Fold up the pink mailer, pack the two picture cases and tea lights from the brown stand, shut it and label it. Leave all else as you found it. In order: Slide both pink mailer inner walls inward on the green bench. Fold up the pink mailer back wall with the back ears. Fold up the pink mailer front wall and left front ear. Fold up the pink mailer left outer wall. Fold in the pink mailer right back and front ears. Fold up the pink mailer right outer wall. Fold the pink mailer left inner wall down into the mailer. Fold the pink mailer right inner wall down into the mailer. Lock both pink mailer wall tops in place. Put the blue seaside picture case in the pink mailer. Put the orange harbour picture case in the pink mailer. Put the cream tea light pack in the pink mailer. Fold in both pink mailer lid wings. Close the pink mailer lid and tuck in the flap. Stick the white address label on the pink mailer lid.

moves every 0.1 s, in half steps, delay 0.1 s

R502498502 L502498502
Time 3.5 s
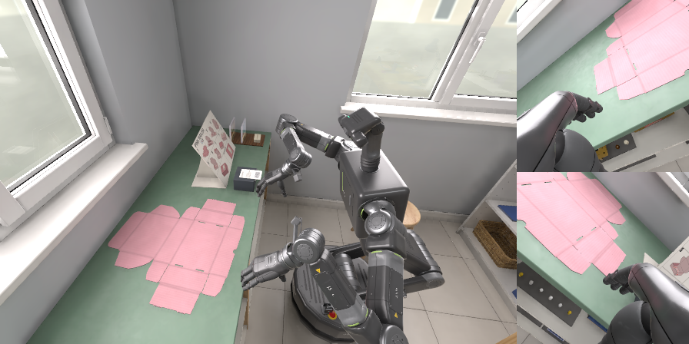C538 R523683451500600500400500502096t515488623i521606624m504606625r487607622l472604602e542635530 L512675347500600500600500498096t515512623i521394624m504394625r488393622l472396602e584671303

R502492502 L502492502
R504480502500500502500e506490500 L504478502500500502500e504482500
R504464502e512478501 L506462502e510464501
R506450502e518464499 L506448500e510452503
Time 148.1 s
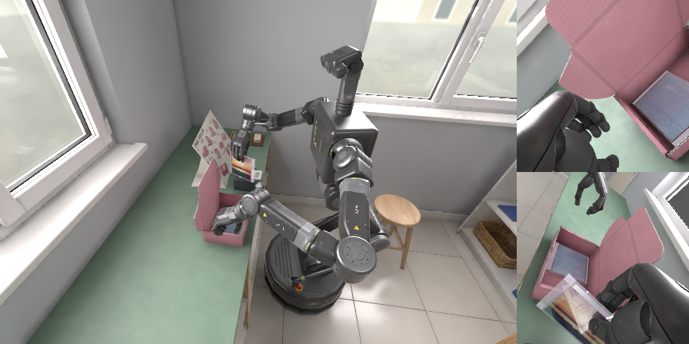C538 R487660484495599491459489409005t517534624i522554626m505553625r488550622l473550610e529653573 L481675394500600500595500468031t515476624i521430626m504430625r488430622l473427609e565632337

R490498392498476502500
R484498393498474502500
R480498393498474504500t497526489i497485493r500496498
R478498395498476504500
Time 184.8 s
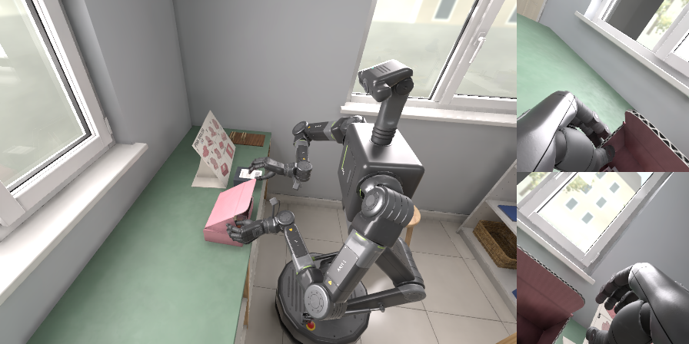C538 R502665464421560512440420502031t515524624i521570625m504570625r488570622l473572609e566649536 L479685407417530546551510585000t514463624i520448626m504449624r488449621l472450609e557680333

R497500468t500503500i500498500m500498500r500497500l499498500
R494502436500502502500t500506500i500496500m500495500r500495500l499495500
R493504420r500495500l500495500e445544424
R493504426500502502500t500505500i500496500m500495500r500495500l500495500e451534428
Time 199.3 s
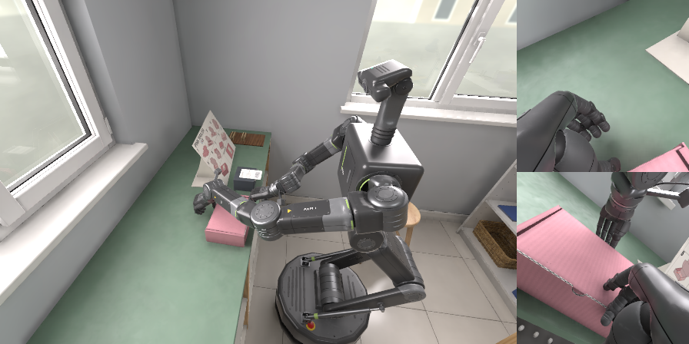C538 R504697441482598503403481518063t507494624i515597626m504546622r488554620l472557609e567677505 L449704451523593530597483481035t515480625i521430625m504430625r487429622l472428609e514639374

R506486502t508504500i508502499m500524503r499518501l500516500 L498480500t500493500i500505500m500505500r500505500l500505500
R510456506500500500500t508509500i509494500 L492450498500498500500t500492499
R517436525500498510500t506510500i508489500m501519502 L488426496t499493499i500505500m500505500r500505500l500505500
R528440559505498524500t502511500i502489500e525478567 L490418494498504502500t500494500i500505500m500505500r500506500l500505500
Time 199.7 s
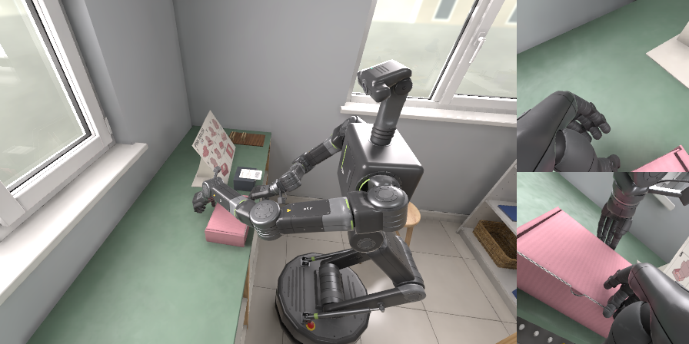C538 R505693441482598503403482518067t513499624i519597625m503563625r487565622l472569610e566677505 L448700451523593530597482481026t515475625i521433625m504434625r487433622l472431609e513637373

R535460587507498536500t501513500i501488500r500501500e560472602 L500434494496520506500t500496500i500505500m500505500r500505500l500505500
R536478599506498542500t500514500i500487500e591464617 L510458494492538508500t500496500i500505500m500505500r500506500l500505500
R538490605506498544500t500514500i500488500e611450618 L514478491488550510500t500495500i500506500m500505500r500506500l500505500
R538496605508498544500t500506500i500488500e618432609 L516484489488554510500t500495500i500506500m500505500r500506500l500505500
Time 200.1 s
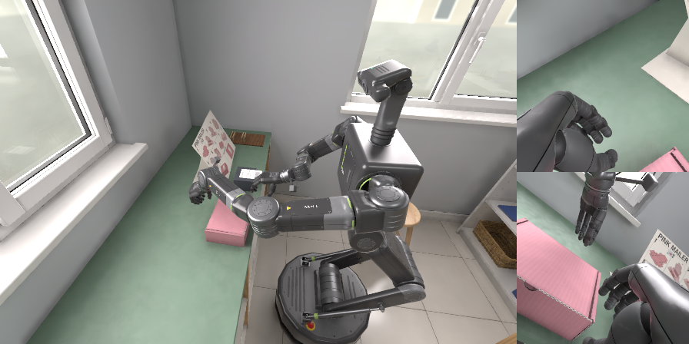C538 R510684457460591506410459515047t515514624i521582625m504570625r487571622l472573609e577671523 L448687449523594524594485468014t515469624i521439626m504440625r487439622l472437609e511631370

R538504605508498544500t500505500i500495500e618418597 L518488489488556510500t500495500i500506500m500505500r500506500l500505500
R538508601508496544500t500503500i500496500e603410578 L518488489490556510500t500495500i500506500m500505500r500506500l500505500
R536518599508496542500t500507499m500498500 L518488489490556510500t500495500i500505500m500505500l500505500
R534528599508496542500t500502500i500498500m499500500 L518486487488556512500t500495500
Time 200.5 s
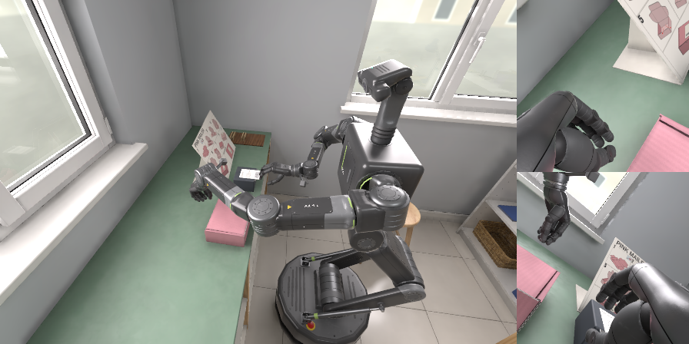C538 R517684480433574509427433512034t515522624i521572625m504570625r487571622l472573609e600655544 L451685447522597507575488435002t515463625i521446626m504446626r487447622l472444609e511629370

R523546589505496538500m500501500 L520486489488556512500t500497499i500504499
R505560572503498530500m500501500 L520486489488556510500t501487495i500508497m500504498
R494552546503500520500t500499500 L518488489488554510500t502480492i499512495m501506497
R495526520 L518488489488554512500t502482493i499510496m501505498e498486506
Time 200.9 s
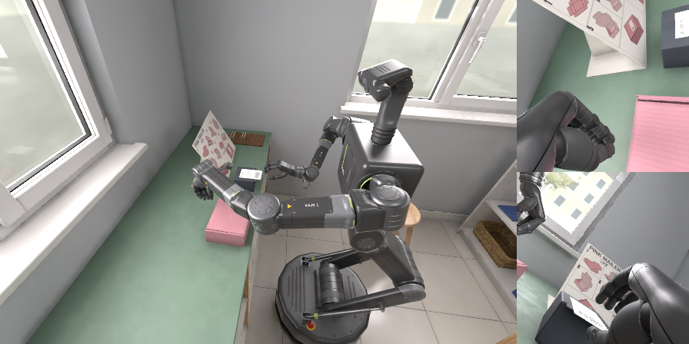C538 R521691497417555510445417507031t515525624i521570625m504570625r487571622l472573609e610646548 L454682445514599493549487414000t515460625i521449626m504449625r487449622l472447609e511628371

L516490489492542508500t501492498i499505498m500501500e498486504
R502498498500500500500 L510492492496522504500t500499499i500503499m499500500
Lt500499499i500502499
R500498498 Lt500499499
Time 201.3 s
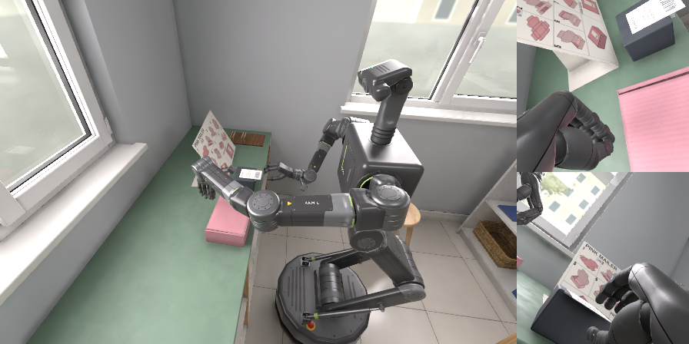C538 R519696502414550510451413506031t515524624i521570625m504570625r487571622l472573609e610648547 L457680443503599483518483403000t515457624i521448626m504451625r487449622l472447609e511626371

Lm501500500
Li500503499
hold
R502494496 Lt500497499
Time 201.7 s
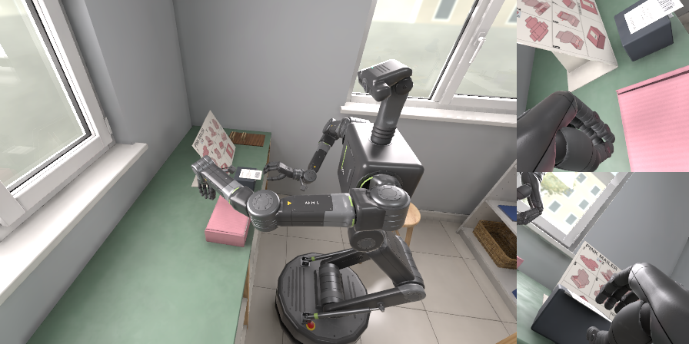C538 R519696502414550510450413506031t515524624i521570625m504570625r487571622l472573609e610648547 L457681443503598483518483403000t515458624i522448626m504451625r487449622l472447609e511626371

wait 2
R502498498
hold
R500498498t500502500i500497500m500497500r500497500l500498500
R484498501t500505500i500495500m500495500r500495500l500495500
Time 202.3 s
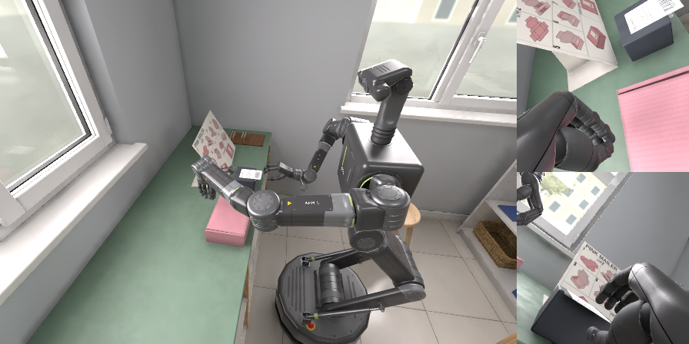C538 R519696502414550510450413506031t515524624i521570625m504570625r487570622l472573609e610648548 L457681443503598483518483403000t515458624i522448626m505450625r487449622l472447609e511626371

R464498503i500495500m500495500r500495500
R456498504500502500500t500504500i500495500m500495500r500495500l500495500
R458496504t500504500i500495500m500495500r500495500l500494500
R474496501t500504500i500495500m500495500r500495500l500494500
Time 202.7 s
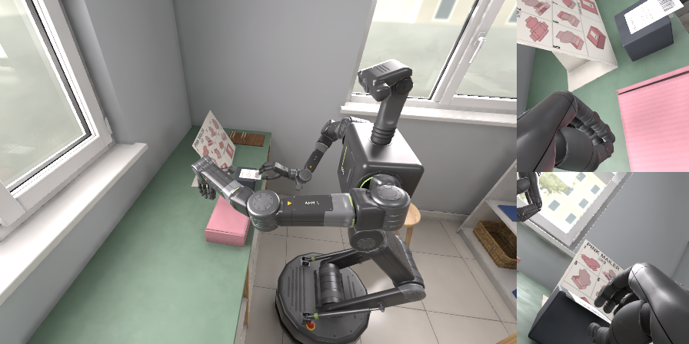C538 R512696502414550511451413507020t515529624i521563625m504564625r487564622l472567609e608650547 L457681443503598483518483403000t515458624i522448626m505450625r487449622l472447609e511626371

Rt500504500i500495500m500495500r500495500l500494500
Rt500504500i500495500m500495500r500495500l500494500 Lt501496500i499504499
Rt500504500i500495500m500495500r500495500l500494500
Rt500504500i500494500m500495500r500495500l500494500
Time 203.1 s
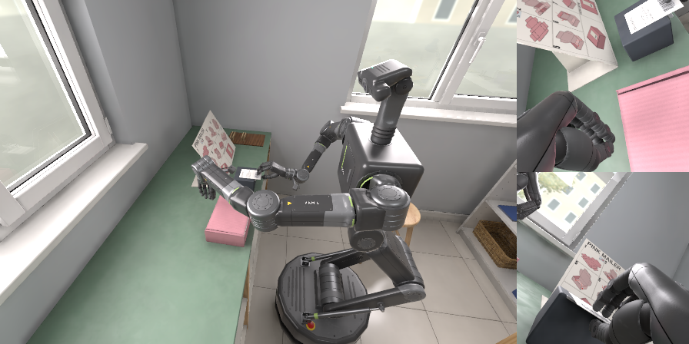C538 R510696503414550511450413507008t515534624i521557626m504557625r487558622l472559610e606651546 L457681443503598483518483403000t515458624i521448626m505450625r487449622l472447609e511626371

Rt500504500i500494500m500495500r500494500l500495500 Lt500498499i499503499
Rt500504500m500495500 Li500502499
Rt500506500i500499499m500500499
Rt500505498i499496498m500498498r500495500l500496500 Lt500497499i500503499
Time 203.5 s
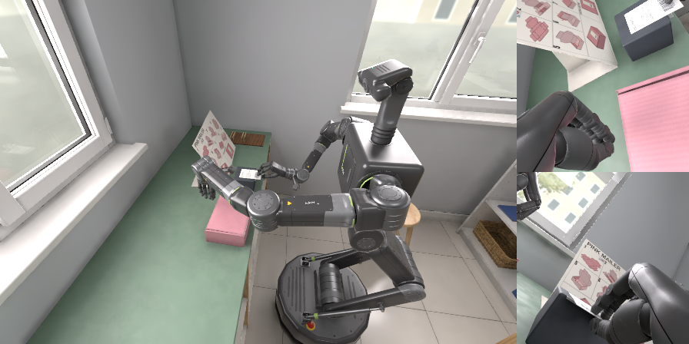C538 R510695503414550511451413507003t515535625i521553626m504553627r487552622l472553610e606651546 L457680442503598483518483403000t515458624i521448626m505450625r487449622l472447609e511626371

Rt501510496i499493497m500496497
R502492498t501514495i499489497m501494498r501496498 Lt500497499
R506482498t502516495i499491497m501496499r501495498e496484510
R510474498t502514495 Lt501496499i499504499
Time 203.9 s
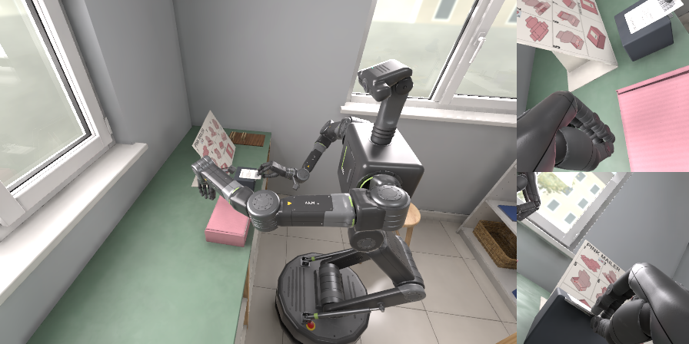C538 R510694503414550511451413506000t515538624i521551626m504552625r487550622l472549610e606651546 L457681442503598483518483403000t515458624i521448626m505450625r487449622l472447609e511626371

R514468495t501514495i499491497m500496499
R522458495 Lt500497499i500503499
R524446495m500496498 Lt500498499
R524440495t502514495i500493497
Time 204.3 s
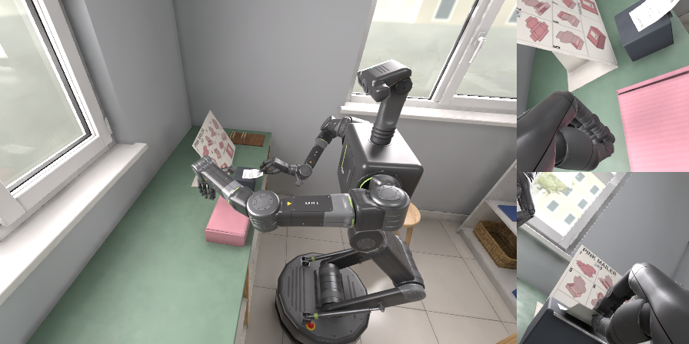C538 R513687502414550511450413507000t515539624i520550625m504551626r488546621l472549610e607646549 L457680443503598483518483403000t515458624i521449626m505450625r487449622l472447609e511626371

R522438495 Lt500497499
R512434490
R497428478
R476444453502502500500
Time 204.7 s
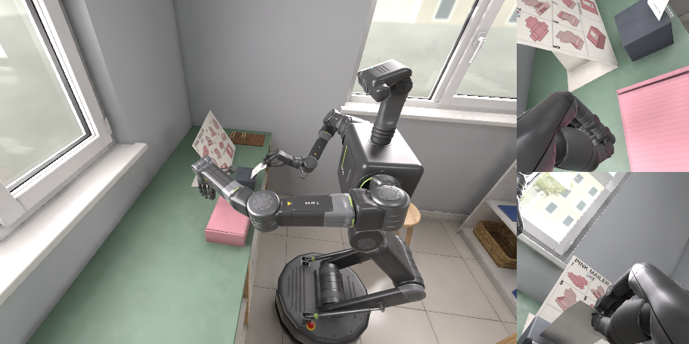C538 R516674501414550511450414507000t515540624i521550626m504551625r488545621l472549610e610637552 L457681443503598483518483403000t515459624i522450626m505450625r487449622l472447609e511626371

R461474423
R450496408500502500500e442608450
R448504402500504502500e431610437
R448506402
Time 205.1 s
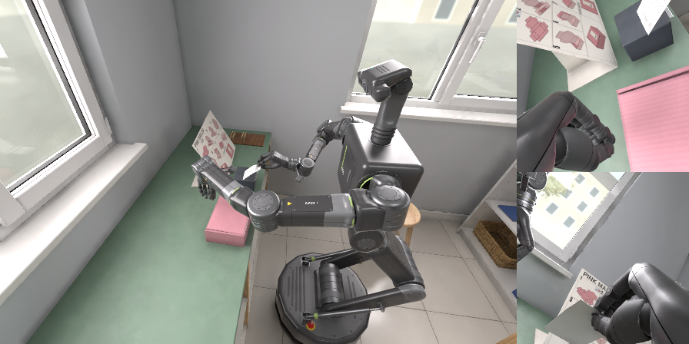C538 R507669485415550513450414507000t515540624i521551626m504551625r488545621l472549610e602650547 L457681443503598483518483403000t514459624i522450626m505450625r487449622l472447609e511626371

R450506402502502500500
R452504404
R450504404500502500500e430562411
R448504404500504500500e428550407
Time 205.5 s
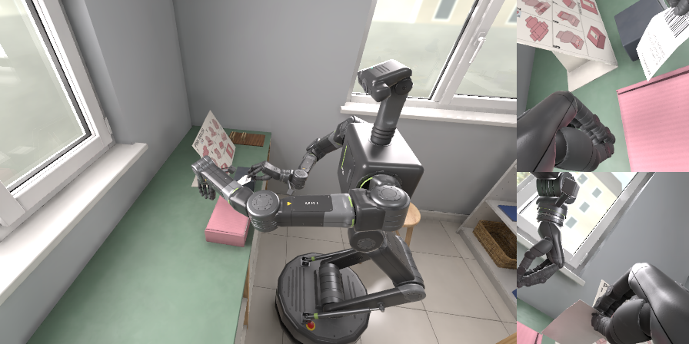C538 R496671465415550515450413507000t515540624i521551626m504551625r488545621l472549610e588670529 L457681443503598483518483403000t514459624i522450626m505450625r487449622l472447609e511626371

R450506404e434540404 Li500501500
R450506402502502500500e440530402
R452504406e444522404
R467500431e461510431
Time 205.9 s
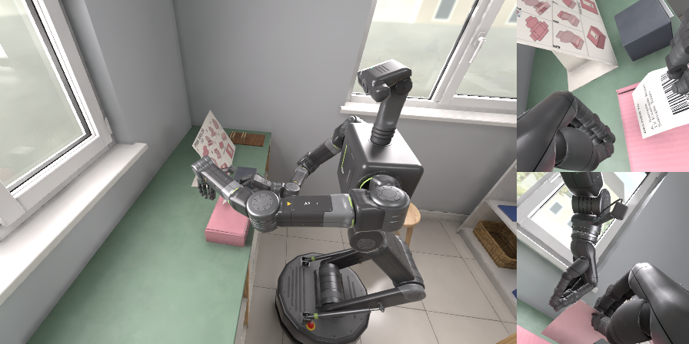C538 R485672445415550518451413508000t515540624i521551626m504551625r488545621l472549610e574679509 L457680442503598483518483403000t515459624i522449626m505450625r487449622l472447609e511626371

R487500468500500500500 Lt500497499
R500498496
hold
hold
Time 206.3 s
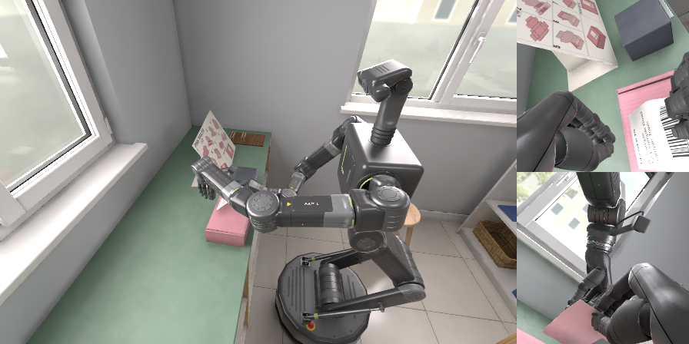C538 R482673438415550518451413508000t515540624i521551626m504551625r488545621l472549610e569680499 L457681442503598483518483403000t515458624i522449626m505450625r487449622l472447609e511626371

L502498500
hold
R502500502
hold
hold
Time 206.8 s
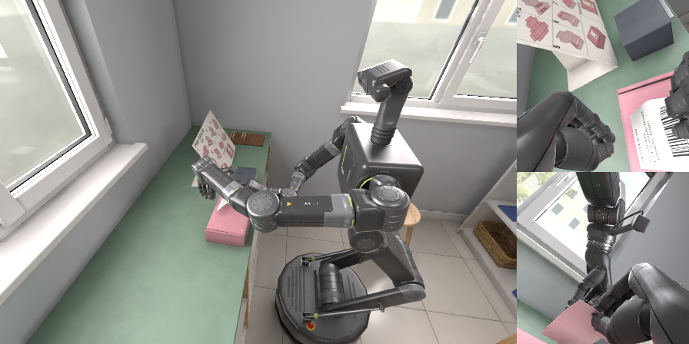C538 R482673439415550518451413508000t515540624i521551626m504551625r488545621l472549610e569680500 L457681442503598483518483403000t515458624i522449626m505450625r487449622l472447609e511626371

hold
R498512500502500504500 Li499503499
R494528500502498508500
R494536500502498510500
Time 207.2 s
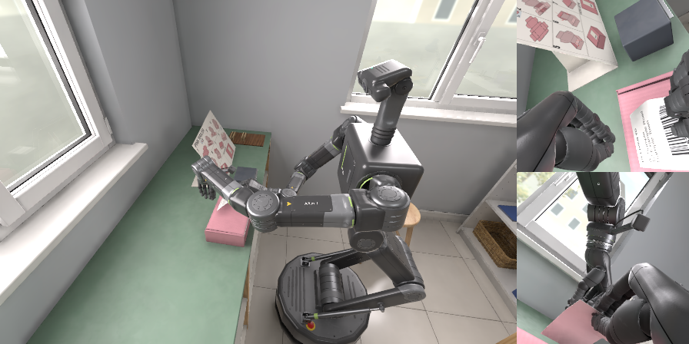C538 R482674439415549518451413507000t515540624i521551626m504551625r488545621l472549610e569680500 L457681442503598483518483403000t515458624i522449626m505450625r487449622l472447609e511626371

R500534500502498510500 L504500498500502500500
R510532498502500508500 L520506495500516500500
R518530497502500506500 L538514491500528500500
R522530495500500504500 L545520486500534500500
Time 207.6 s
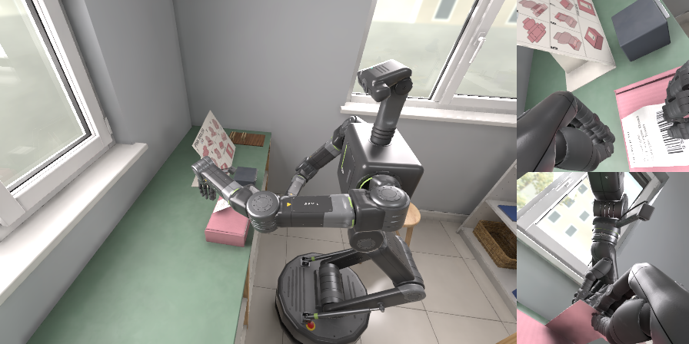C538 R481682439412543518457410505000t515540624i521551626m504551625r488545621l472549610e571681500 L458681442502598483514483402000t515458624i521448626m505450625r487449622l472447609e511627371

R522530497500500506500e508506498 L543524484500534500500
R522530495502500508500 L536530491500526500500
R520526497502500510500 L528534493500516498500
R516516497 L520534497
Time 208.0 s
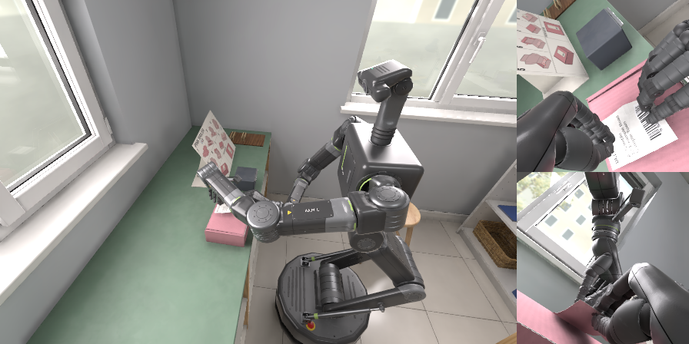C538 R486688438410539518461408505000t515540624i521551626m504551625r488545621l472549610e574683499 L466687440498598483491483402000t515458624i521448626m505450625r487449622l472447609e511631366

R508504500500500504500 L514530497
L508526498
L506522498
L506520496
